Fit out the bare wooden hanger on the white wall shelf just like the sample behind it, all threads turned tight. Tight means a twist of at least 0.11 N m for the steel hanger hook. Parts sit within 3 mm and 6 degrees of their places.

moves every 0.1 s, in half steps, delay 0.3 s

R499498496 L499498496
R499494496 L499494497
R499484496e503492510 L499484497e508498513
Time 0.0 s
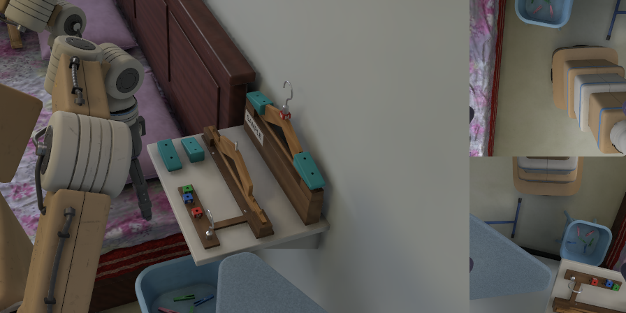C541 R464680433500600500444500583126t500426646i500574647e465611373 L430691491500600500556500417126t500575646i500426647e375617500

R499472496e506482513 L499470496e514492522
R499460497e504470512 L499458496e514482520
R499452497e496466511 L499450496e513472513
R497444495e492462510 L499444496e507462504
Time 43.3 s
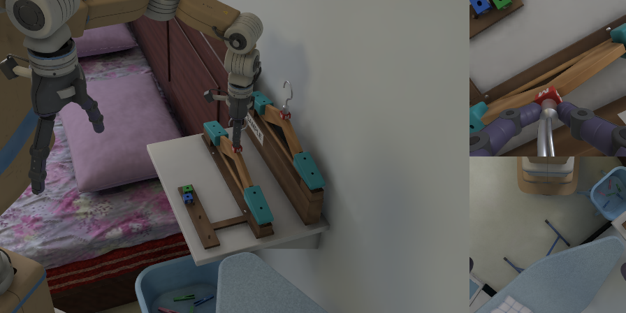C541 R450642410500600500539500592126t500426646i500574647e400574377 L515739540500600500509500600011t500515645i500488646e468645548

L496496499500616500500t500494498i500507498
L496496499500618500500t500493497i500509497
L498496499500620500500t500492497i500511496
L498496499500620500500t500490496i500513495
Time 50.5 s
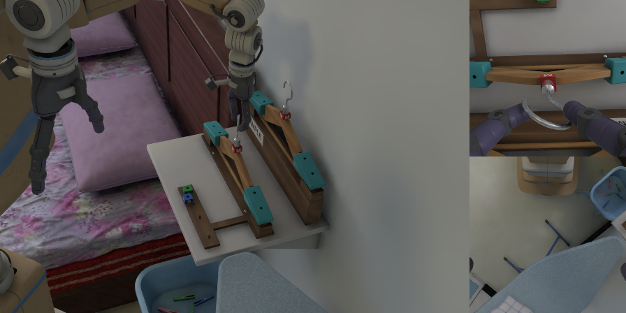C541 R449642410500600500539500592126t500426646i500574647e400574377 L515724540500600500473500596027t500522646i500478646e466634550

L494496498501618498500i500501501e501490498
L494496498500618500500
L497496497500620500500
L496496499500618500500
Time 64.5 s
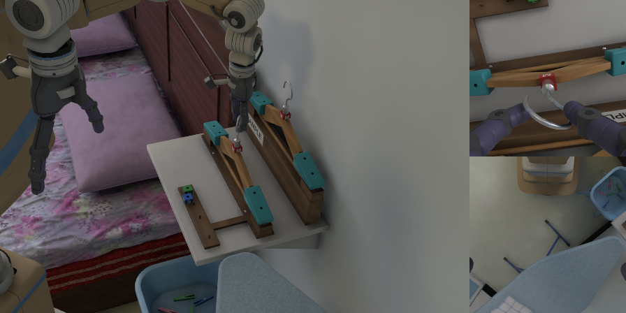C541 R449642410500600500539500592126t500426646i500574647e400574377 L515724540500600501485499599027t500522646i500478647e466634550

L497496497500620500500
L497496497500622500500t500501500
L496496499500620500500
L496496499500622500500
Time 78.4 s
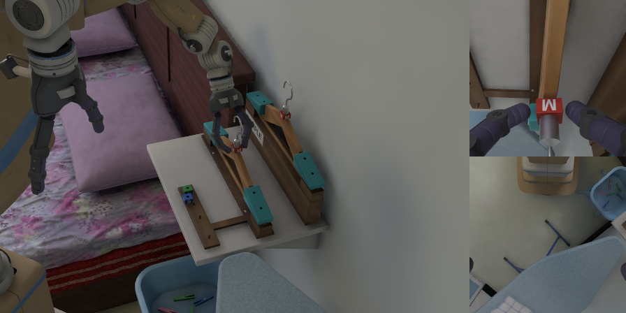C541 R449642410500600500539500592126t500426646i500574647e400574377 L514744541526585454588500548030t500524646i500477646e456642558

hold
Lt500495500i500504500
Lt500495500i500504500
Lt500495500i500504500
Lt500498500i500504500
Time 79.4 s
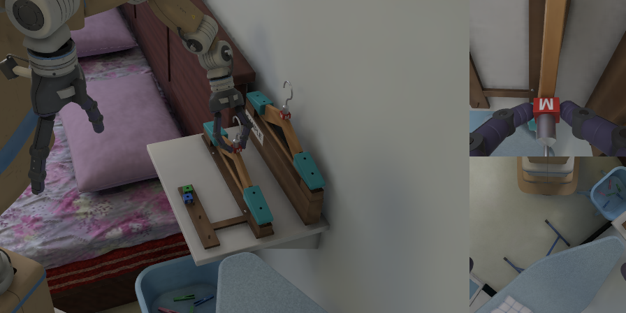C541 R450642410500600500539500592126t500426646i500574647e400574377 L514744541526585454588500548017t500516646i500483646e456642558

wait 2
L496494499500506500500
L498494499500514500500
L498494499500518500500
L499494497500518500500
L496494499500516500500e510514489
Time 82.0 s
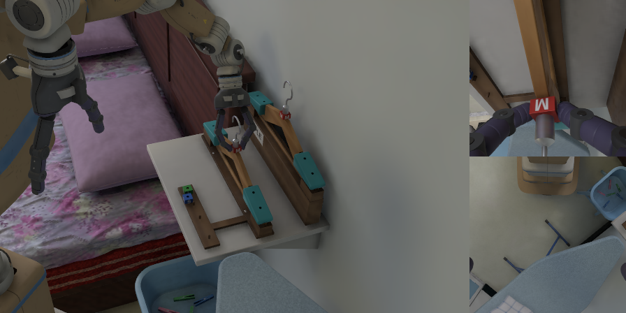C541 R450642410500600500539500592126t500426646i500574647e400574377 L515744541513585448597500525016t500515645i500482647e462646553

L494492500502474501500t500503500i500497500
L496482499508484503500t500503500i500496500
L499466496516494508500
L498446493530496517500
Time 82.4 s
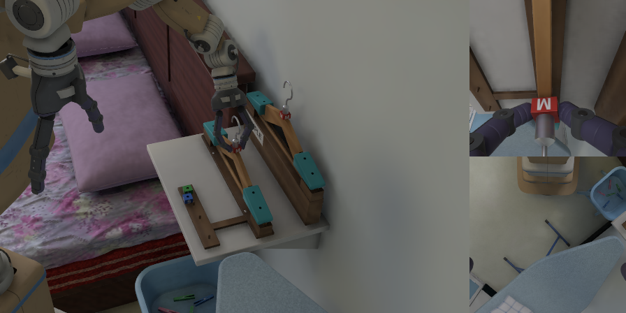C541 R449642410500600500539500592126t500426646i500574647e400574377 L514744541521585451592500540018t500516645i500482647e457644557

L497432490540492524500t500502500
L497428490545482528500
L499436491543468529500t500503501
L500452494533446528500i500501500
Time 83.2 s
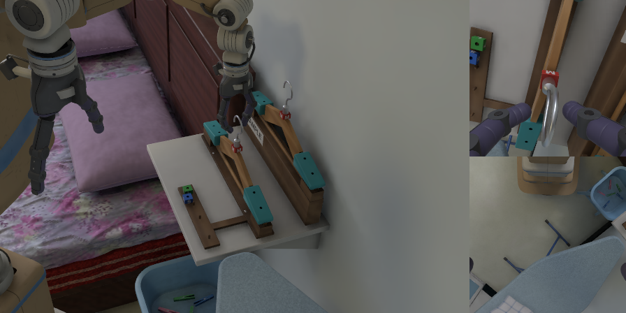C541 R450642410500600500539500592126t500426646i500574647e400574377 L514726540505600494573500568027t500522646i500478647e462636554

L497496497500416500500
L497498497500412500500
L496496499500404500500
L496496499500400500500
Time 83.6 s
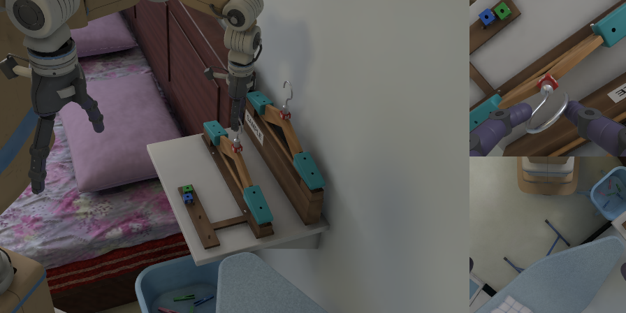C541 R449642410500600500539500592126t500426646i500574647e400574377 L515724541500600500512500599027t500522646i500479647e466635551

L496496499500398500500
L496496499500396500500i500500499
L496496499500398500500
L496496499500396500500t500499499
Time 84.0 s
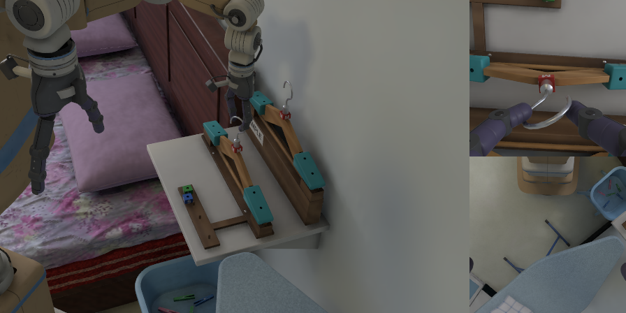C541 R450642410500600500539500592126t500426646i500574647e400574376 L515724541500600500446500584028t500523646i500478647e466636551

L496498499500398500500e505498497
L496498499500398500500
L496494499501404498500
L494496498500424500500
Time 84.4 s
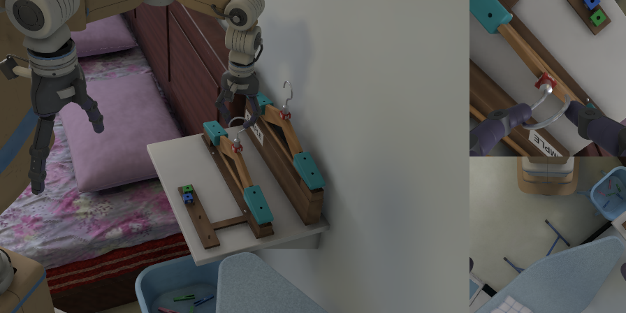C541 R450642410500600500539500592126t500426646i500574647e400574377 L515724540499600500402500522028t500522646i500478646e466638551

L496496499500450500500t500497500i500505499
L496496499500476500500t500494498i500509497
Lt500497500i500505499
hold
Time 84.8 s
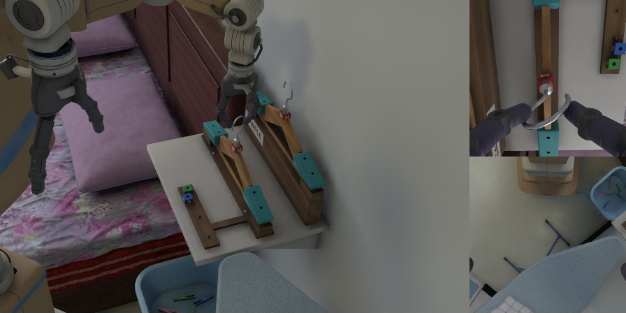C541 R449642410500600500539500592126t500426646i500574647e400574377 L515725540500600499412499452027t500522645i500478646e466638551

hold
L496496499500530500500t500501500
L498496499500560500500t500502500i500498501
L499498497501584498500t500505500i500494501
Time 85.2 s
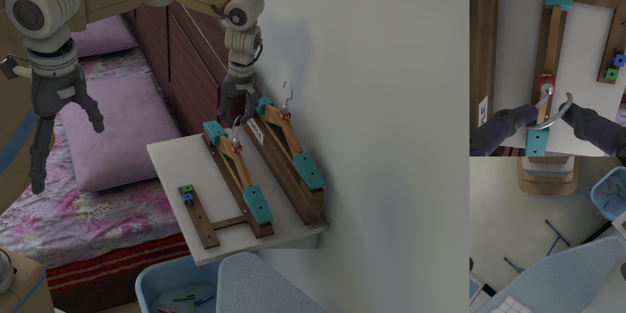C541 R450642410500600500539500592126t500426646i500574647e400574377 L515725540500600499416499446018t500518645i500484645e465638551

L497500497503598499500t500506501i500492502
L496504499506602500500t500505501i500493501
L495512496512598496500
L493528496525588489500e494502506
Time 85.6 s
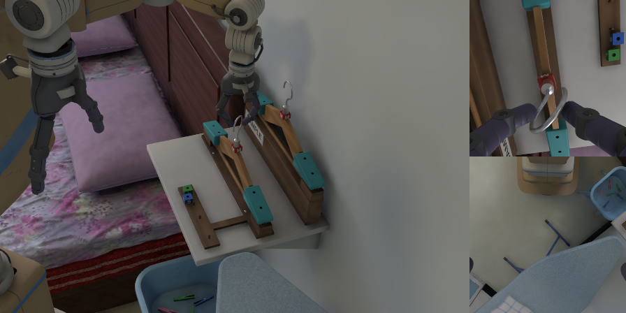C541 R450642410500600500539500592126t500426646i500574647e400574377 L515725540500600500402500483022t500520645i500482646e466638551

L491544495535576478500t500501500e488506511
L491550495536562470500
L489554494533556465500
L491546495525544468500
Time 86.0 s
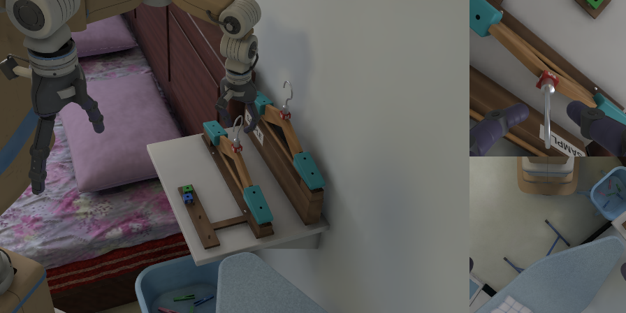C541 R450642410500600500539500592126t500426646i500574647e400574377 L515729541506599509415500552033t500525646i500475647e465638551

L490536499517532476500
L494522500507520485500
L496512501503510492500
L496504499501504496500
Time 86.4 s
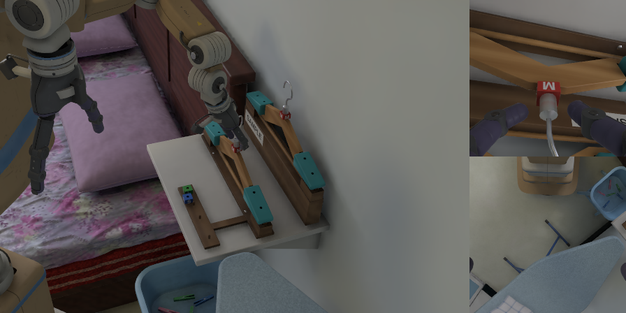C541 R449642410500600500539500592126t500426646i500574647e400574377 L514741540537589525446499584034t500526646i500475647e460642555

hold
hold
hold
hold
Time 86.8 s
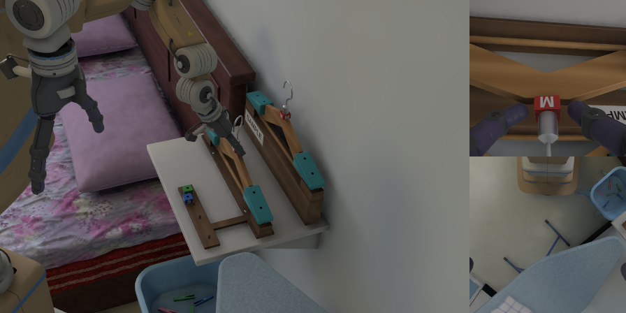C541 R450642410500600500539500592126t500426646i500574647e400574377 L514744540543587524452499588034t500526646i500475647e459643556

hold
hold
L497498501
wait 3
Lt500495500i500505500
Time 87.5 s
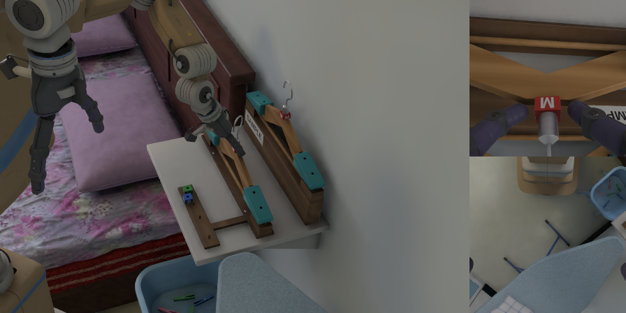C541 R450642410500600500539500592126t500426646i500574647e400574377 L514744540543587524452499588034t500526646i500475647e459643556

hold
Lt500495500
Lt500495500i500506500
Lt500495500
Lt500494500i500507500
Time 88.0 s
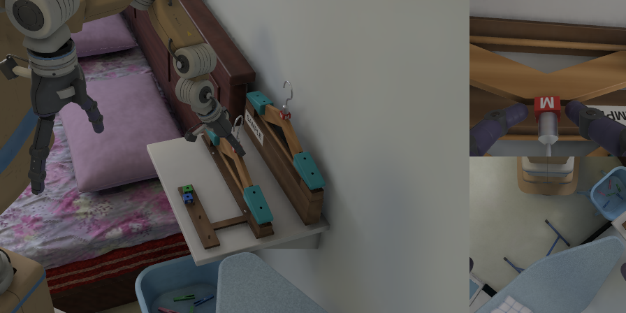C541 R449642410500600500539500592126t500426646i500574647e400574377 L514744540543587524452500588031t500522646i500475647e459643556

Lt500494499i500508499
Lt500493499
Lt500493499i500509498
Lt500498499
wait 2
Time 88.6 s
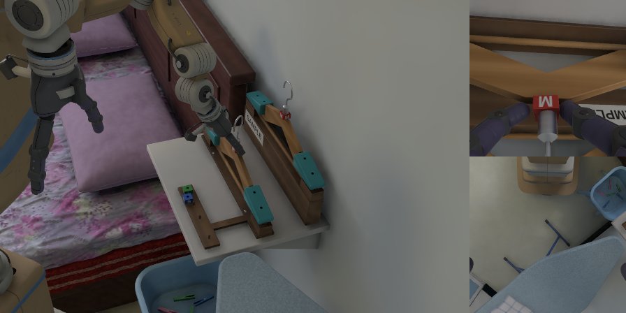C541 R449642410500600500539500592126t500426646i500574647e400574377 L514744540544587524452500588025t500518647i500477648e459643556

Li500508499
Lt500498499
Lt500496499i500506498
Lt500491497i500513495
Lt500486495i500520492
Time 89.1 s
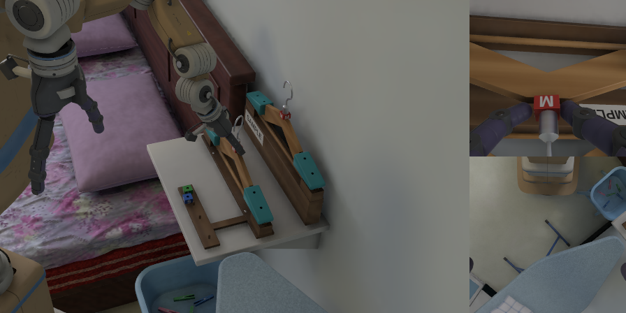C541 R450642410500600500539500592126t500426646i500574647e400574377 L514744540544587524452500588023t500518647i500478648e459643556

Lt500486494i500521491
L499500497500504500500
L499498497500510500500i500519493
L496498499500516500500
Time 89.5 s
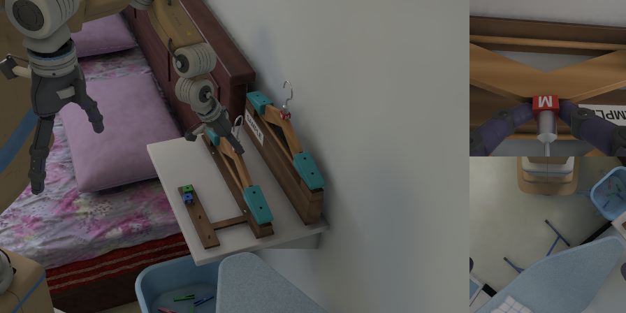C541 R449642410500600500539500592126t500426646i500574647e400574377 L514744540543587524452500588017t500516646i500482646e459643556

L496498499499518497500
L498498499499512497500
L499498497500506500500
hold
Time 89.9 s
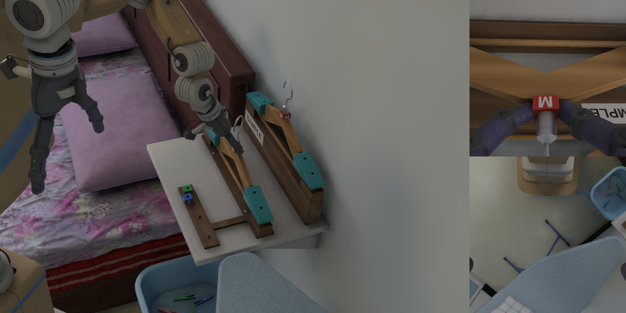C541 R450642410500600500539500592126t500426646i500574647e400574377 L514744540545587522458499591017t500515645i500482646e457642557

L499498497
hold
L496496499
hold
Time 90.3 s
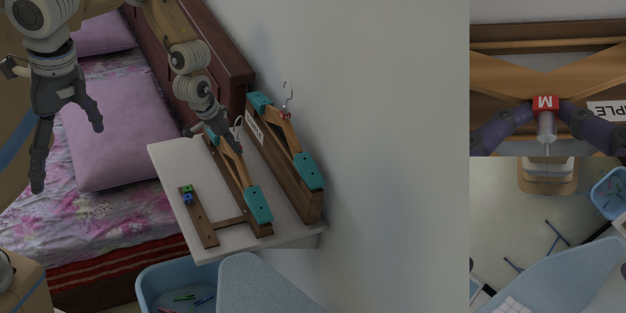C541 R449642410500600500539500592126t500426646i500574647e400574377 L514744540546587519463499593017t500515645i500483646e456642558

hold
hold
Lt500492497i500512496
Lt500499500i500502500
Lt500502500i500498500
Lt500504500i500496500
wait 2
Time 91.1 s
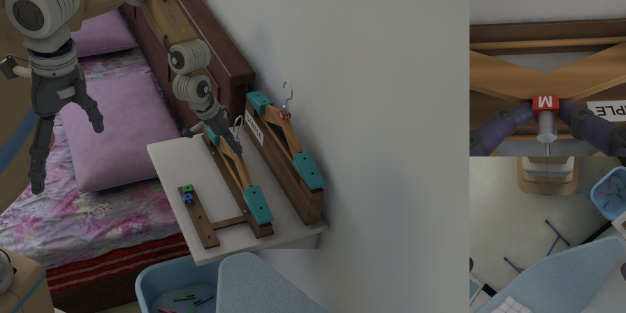C541 R449642410500600500539500592126t500426646i500574647e400574377 L514744540546587519463500593017t500516646i500482646e456642558

hold
hold
L499494497i500498500
L499484497499498504500
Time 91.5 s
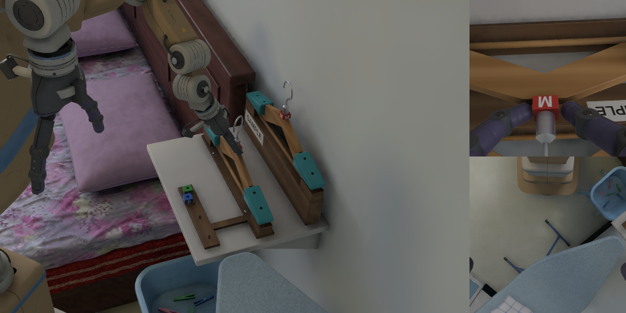C541 R450642410500600500539500592126t500426646i500574647e400574377 L514744540546587519463500593024t500520646i500479646e456642558

L501472498494490513500t500501500i500500501
L503458499487476527500t500502500i500501500
L504444499481468538500
L505436504477472543500
L503436503477486543500
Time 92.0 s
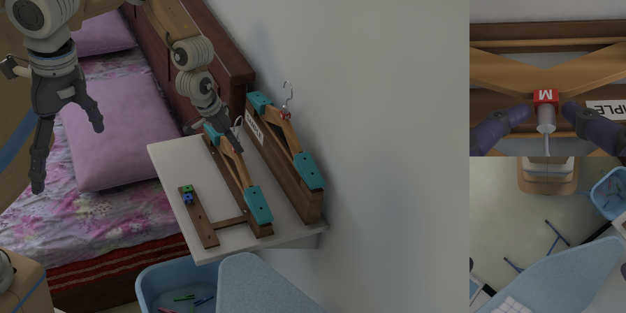C541 R449642410500600500539500592126t500426646i500574647e400574377 L514741540542589518460500592026t500520646i500478646e456641558

L500444500479504537500
L499460497485514526500
L499478496491510514500
hold
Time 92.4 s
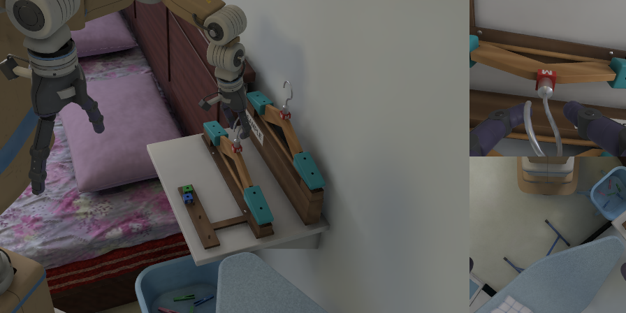C541 R450642410500600500539500592126t500426646i500574647e400574377 L515730541512599508445500584027t500522646i500479646e462638554

L496496499
hold
L496496499500514500500
L496496499500552500500
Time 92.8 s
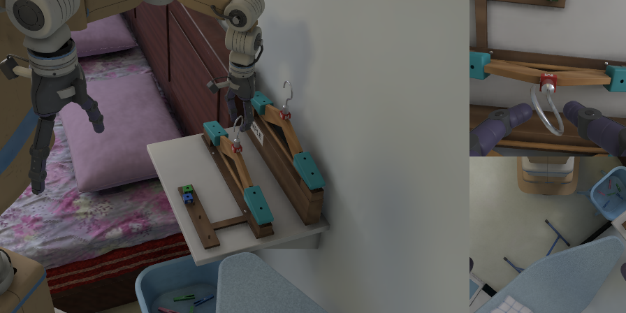C541 R450642410500600500539500592126t500426646i500574647e400574377 L515725540500600500451500587027t500522646i500479646e466637551

L496496499500584500500
L496496499501596498500
L496496499501596498500
L496496499500596500500e504490493
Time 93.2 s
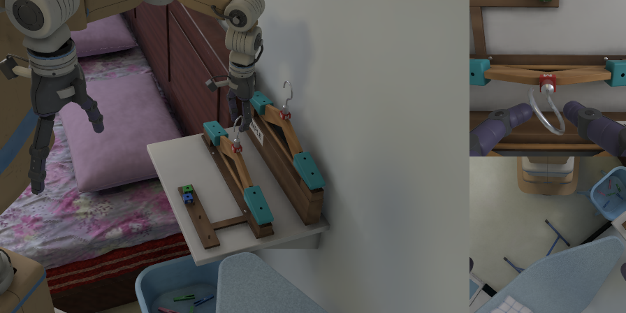C541 R449642410500600500539500592126t500426646i500574647e400574377 L515725540500600500466500594027t500522646i500479646e466637550

L496496499500598500500
L496496499501596498500
L496496499500596500500i500499500
L496496499500598500500
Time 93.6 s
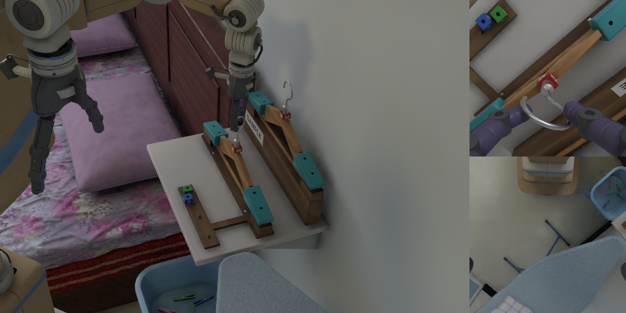C541 R449642410500600500539500592126t500426646i500574647e400574377 L515725540500600500537500593027t500522646i500479646e466635550

L496496499501596498500i500499501
L496496499501598498500i500500501
L496496499500596500500
L496496499500598500500
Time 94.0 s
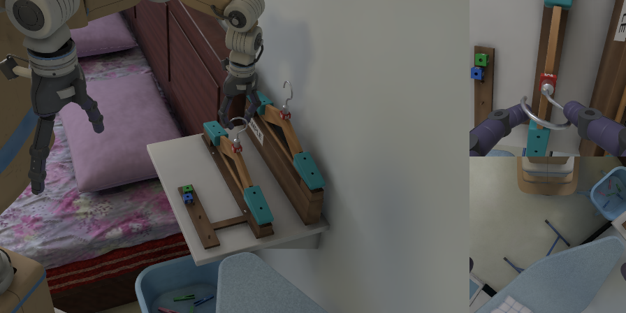C541 R450642410500600500539500592126t500426646i500574647e400574376 L515725540500600499589501545028t500522646i500478646e466635550

L496496499500596500500
L496498499500586500500e506492494
L496498499501572498500
L496496499501552498500i500501499
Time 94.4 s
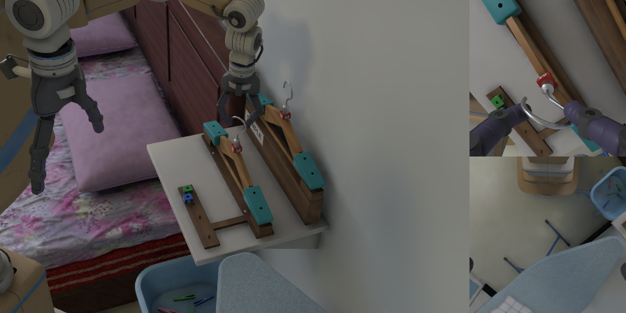C541 R450642410500600500539500592126t500426646i500574647e400574377 L515725540500600500597500474028t500522646i500478647e466634550

L496496501500534500500
L496496499500518500500t500499500
hold
hold
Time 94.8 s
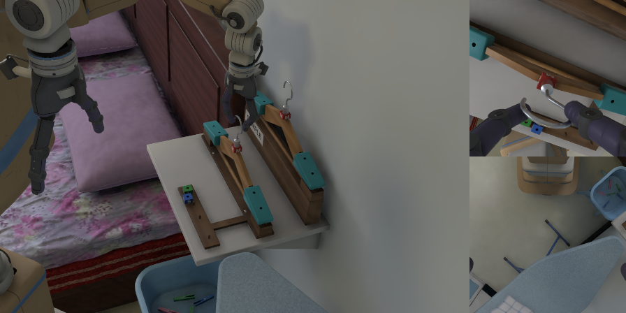C541 R449642410500600500539500592126t500426646i500574647e400574377 L515725540500600500570500429029t500523646i500478647e466633550

L496496499500478500500t500503500i500497499
L496492499500458500500t500517500i500483499
L492474497500458500500t500531499i500469499
L484456490500464500500t500524500i500475500
